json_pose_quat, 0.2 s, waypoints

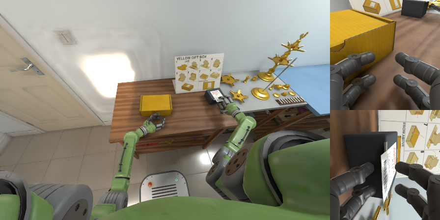R 589 -521 857, 96 9 -26, 26 3 97, 28, tips 18 -22 147, 18 22 147, -18 22 147, -18 -22 147. L 513 -41 816, 58 -76 -27, -79 -61 0, 27, tips 18 21 147, 18 -22 146, -18 -21 147, -18 21 147. Base. Head -8 55. Camera 104 -12 1515, 57 -8 -82, -14 -99 0
{"right": {"position": [0.589, -0.521, 0.857], "rotation": [0.410, 0.535, 0.587, 0.449], "gripper": 0.028, "thumb": [0.018, -0.022, 0.147], "index": [0.018, 0.022, 0.147], "middle": [-0.018, 0.022, 0.147], "ring": [-0.018, -0.022, 0.147]}, "left": {"position": [0.513, -0.041, 0.816], "rotation": [0.266, 0.715, -0.355, 0.540], "gripper": 0.027, "thumb": [0.018, 0.021, 0.147], "index": [0.018, -0.022, 0.146], "middle": [-0.018, -0.021, 0.147], "ring": [-0.018, 0.021, 0.147]}, "base": [0.000, 0.000, 0.000], "head": [-0.141, 0.959]}

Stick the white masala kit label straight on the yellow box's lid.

{"right": {"gripper": 0.022, "thumb": [0.018, -0.018, 0.147], "index": [0.018, 0.018, 0.147], "middle": [-0.018, 0.018, 0.147], "ring": [-0.018, -0.018, 0.147]}, "left": {"rotation": [0.267, 0.715, -0.354, 0.541], "index": [0.018, -0.022, 0.147], "middle": [-0.018, -0.021, 0.146], "ring": [-0.018, 0.020, 0.147]}}
